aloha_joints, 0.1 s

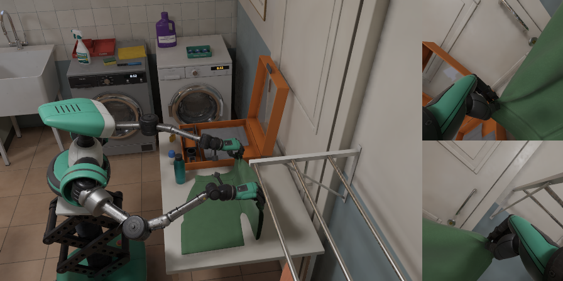R joints 80 48 -44 70 44 -39 20, 782 -383 256, 61 -3 -79, 79 -3 61, 0, tips 19 37 124, 22 51 126, 4 46 124, -12 47 121, -28 49 109. L joints 98 4 -83 48 28 -56 55, 795 13 153, 42 16 -89, -91 6 -42, 1, tips 17 -35 124, 22 -51 126, 4 -50 126, -13 -47 121, -27 -49 109. Torso joints 183. Base. Camera 393 -1421 1418, 14 78 -62, 98 -19 -1
[1.705, 0.061, -1.453, 0.832, 0.495, -0.976, 0.964, 0.01, 0.017, -0.035, 0.124, 0.022, -0.051, 0.126, 0.004, -0.050, 0.126, -0.013, -0.047, 0.121, -0.027, -0.049, 0.109, 1.400, 0.842, -0.772, 1.227, 0.771, -0.687, 0.348, 0.00, 0.019, 0.037, 0.124, 0.022, 0.051, 0.126, 0.004, 0.046, 0.124, -0.012, 0.047, 0.121, -0.028, 0.049, 0.109, 0.183, 0.000, 0.000, 0.000]

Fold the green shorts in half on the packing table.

[1.791, 0.068, -1.639, 0.838, 0.637, -0.937, 1.042, 0.00, 0.022, -0.080, 0.097, 0.018, -0.023, 0.110, 0.005, -0.035, 0.117, -0.012, -0.047, 0.121, -0.027, -0.049, 0.109, 1.398, 0.844, -0.771, 1.229, 0.770, -0.687, 0.349, 0.00, 0.022, 0.081, 0.097, 0.017, 0.023, 0.110, 0.006, 0.034, 0.117, -0.012, 0.047, 0.122, -0.027, 0.049, 0.109, 0.183, 0.000, 0.000, 0.000]
